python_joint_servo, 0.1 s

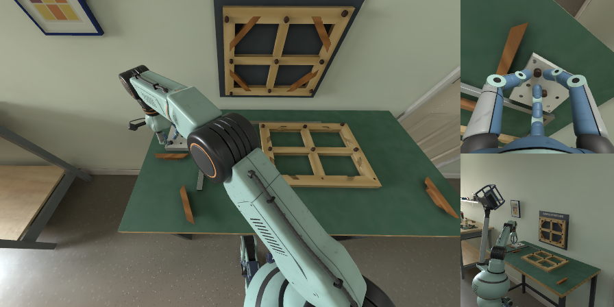R joints -46 51 42 -8 80 47, 457 474 56, 0 0 -100, 100 0 0, 24, tips 0 -20 147, 17 10 146, -17 10 147. Torso joints 183. Base. Camera 49 211 560, 55 1 -83, 1 -100 0
arm.servo_j([-0.802, 0.886, 0.732, -0.142, 1.394, 0.816])
arm.gripper.move(0.024)
arm.move_thumb(0.000, -0.020, 0.147)
arm.move_index(0.017, 0.010, 0.146)
arm.move_middle(-0.017, 0.010, 0.147)
torso.move(0.183)
base.move(0.000, 0.000, 0.000)

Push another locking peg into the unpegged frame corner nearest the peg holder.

arm.servo_j([-0.801, 0.885, 0.750, -0.142, 1.375, 0.817])
arm.move_thumb(0.000, -0.020, 0.146)
arm.move_index(0.018, 0.010, 0.147)
